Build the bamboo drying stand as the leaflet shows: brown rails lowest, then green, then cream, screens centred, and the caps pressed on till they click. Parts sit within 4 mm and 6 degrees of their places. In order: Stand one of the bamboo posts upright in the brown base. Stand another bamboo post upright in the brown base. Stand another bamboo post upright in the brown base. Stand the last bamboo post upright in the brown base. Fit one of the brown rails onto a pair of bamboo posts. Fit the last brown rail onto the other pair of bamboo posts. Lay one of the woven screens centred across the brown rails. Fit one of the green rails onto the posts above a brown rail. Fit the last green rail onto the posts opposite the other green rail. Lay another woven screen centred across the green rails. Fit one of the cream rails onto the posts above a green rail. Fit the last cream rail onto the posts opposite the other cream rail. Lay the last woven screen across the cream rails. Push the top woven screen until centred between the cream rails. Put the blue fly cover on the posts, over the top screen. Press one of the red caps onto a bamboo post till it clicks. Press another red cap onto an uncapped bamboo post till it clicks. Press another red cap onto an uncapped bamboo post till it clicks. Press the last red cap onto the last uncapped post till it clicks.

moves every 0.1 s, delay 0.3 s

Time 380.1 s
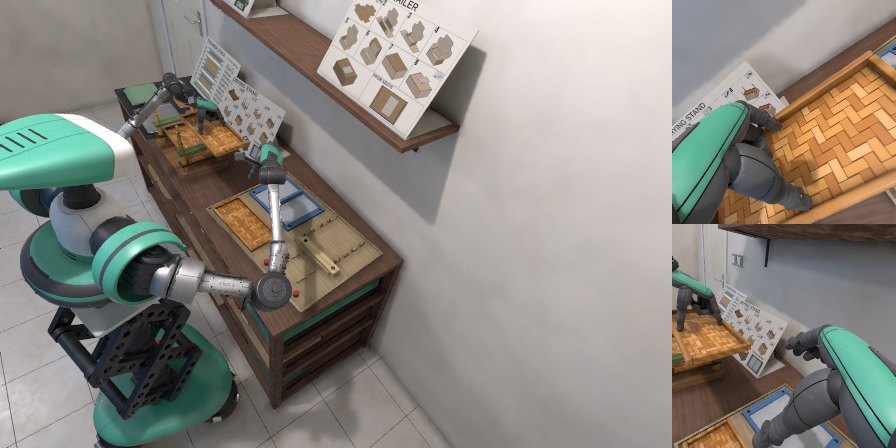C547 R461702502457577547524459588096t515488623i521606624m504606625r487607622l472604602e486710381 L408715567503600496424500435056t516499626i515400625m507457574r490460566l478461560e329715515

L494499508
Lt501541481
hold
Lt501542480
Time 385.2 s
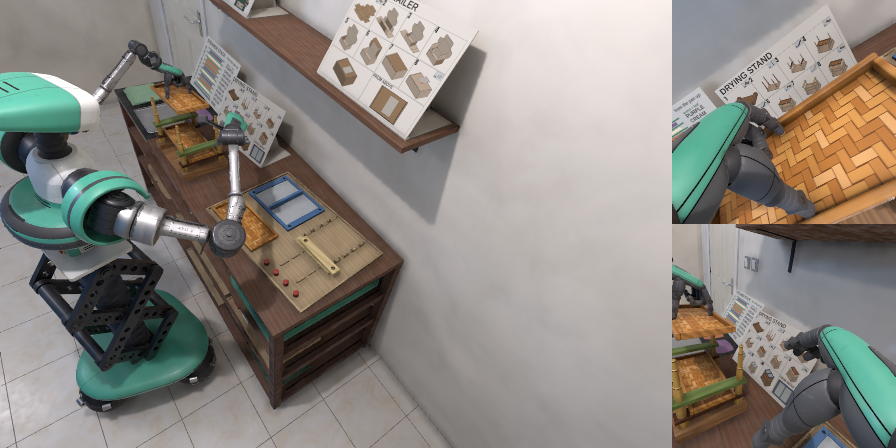C547 R426702543457577547524459588096t515488623i521606624m504606625r487607622l472604602e451710422 L362715624508599491423501436060t516507625i516408625m507457574r490460566l478461560e293711558

Li499467488
hold
Li499468489
Lt500534482i499469490
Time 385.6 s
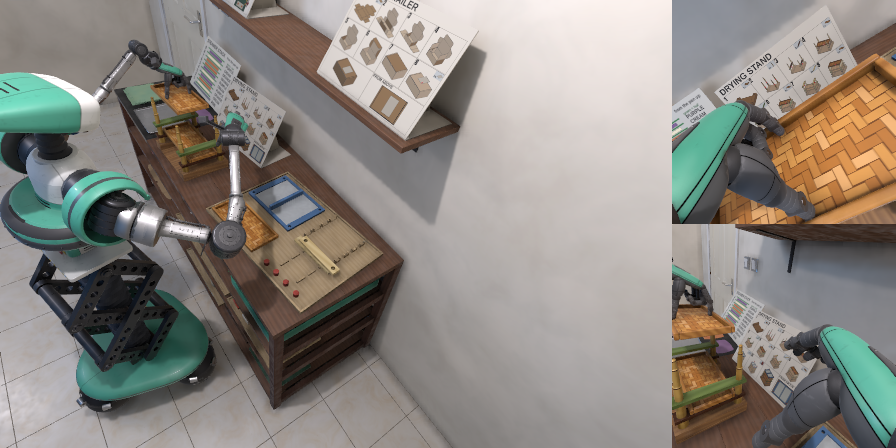C547 R427702543457577547524459588096t515488623i521606624m504606625r487607622l472604602e451710422 L362715623508599492423501436060t516507625i516408625m507457574r490460566l478461560e293711558

Lt500534482i499470490
Li499470491
Li499471491
hold
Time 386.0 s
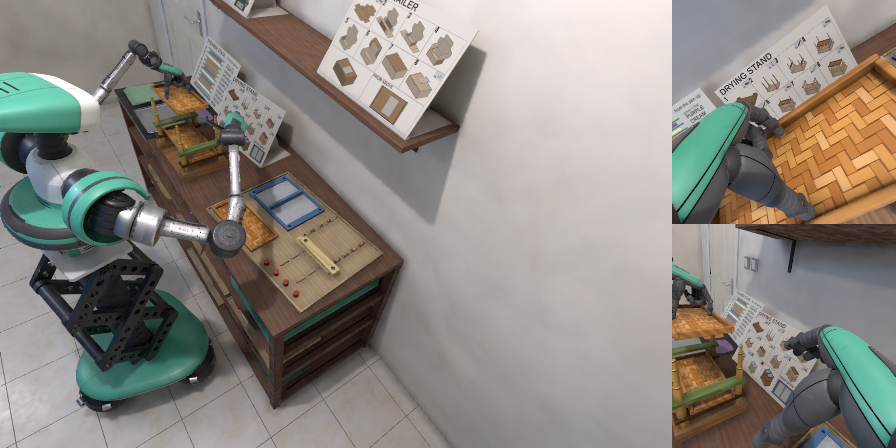C547 R426702543457577547524459588096t515488623i521606624m504606625r487607622l472604602e451710422 L362715624508599492423501436060t516508624i516409625m507457574r490460566l478461560e293711558

hold
hold
L500501500i500470490
L501506502502500502500
